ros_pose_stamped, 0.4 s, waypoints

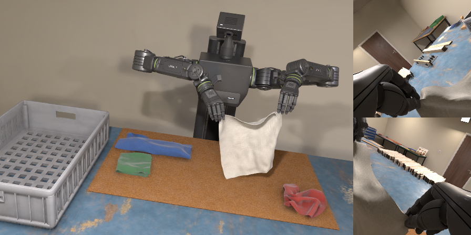R 572 -6 248, 10 41 -91, 91 32 24, 0, tips 10 38 105, 17 43 106, 2 40 106, -11 38 103, -23 40 92. L 578 206 313, 33 -11 -94, -89 29 -35, 0, tips 13 -38 104, 16 -48 106, 3 -46 106, -11 -40 102, -23 -41 92. Base. Camera 1856 -92 807, -91 -6 -41, -11 99 10
right_pose: {position: {x: 0.5720, y: -0.0056, z: 0.2484}, orientation: {x: -0.545, y: -0.810, z: -0.202, w: 0.076}}
right_gripper: {position: 0.0000}
right_thumb: {thumb_x: 0.0103, thumb_y: 0.0381, thumb_z: 0.1047}
right_index: {index_x: 0.0170, index_y: 0.0428, index_z: 0.1056}
right_middle: {middle_x: 0.0016, middle_y: 0.0400, middle_z: 0.1064}
right_ring: {ring_x: -0.0107, ring_y: 0.0379, ring_z: 0.1026}
right_little: {little_x: -0.0232, little_y: 0.0396, little_z: 0.0917}
left_pose: {position: {x: 0.5780, y: 0.2059, z: 0.3128}, orientation: {x: -0.576, y: 0.798, z: -0.145, w: 0.102}}
left_gripper: {position: 0.0000}
left_thumb: {thumb_x: 0.0125, thumb_y: -0.0380, thumb_z: 0.1043}
left_index: {index_x: 0.0165, index_y: -0.0480, index_z: 0.1057}
left_middle: {middle_x: 0.0030, middle_y: -0.0455, middle_z: 0.1057}
left_ring: {ring_x: -0.0107, ring_y: -0.0405, ring_z: 0.1017}
left_little: {little_x: -0.0229, little_y: -0.0412, little_z: 0.0916}
base: {forward: 0.0000, left: 0.0000, turn_left: 0.000}

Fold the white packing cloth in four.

right_pose: {position: {x: 0.5808, y: -0.0134, z: 0.2867}, orientation: {x: -0.559, y: -0.813, z: -0.164, w: -0.024}}
right_thumb: {thumb_x: 0.0154, thumb_y: 0.0601, thumb_z: 0.0948}
right_index: {index_x: 0.0161, index_y: 0.0272, index_z: 0.0990}
right_middle: {middle_x: 0.0038, middle_y: 0.0329, middle_z: 0.1023}
right_ring: {ring_x: -0.0107, ring_y: 0.0378, ring_z: 0.1026}
left_pose: {position: {x: 0.5829, y: 0.2101, z: 0.3012}, orientation: {x: -0.568, y: 0.807, z: -0.135, w: 0.092}}
left_thumb: {thumb_x: 0.0152, thumb_y: -0.0580, thumb_z: 0.0949}
left_index: {index_x: 0.0166, index_y: -0.0358, index_z: 0.1008}
left_middle: {middle_x: 0.0037, middle_y: -0.0390, middle_z: 0.1026}
left_ring: {ring_x: -0.0107, ring_y: -0.0409, ring_z: 0.1018}
left_little: {little_x: -0.0227, little_y: -0.0412, little_z: 0.0922}
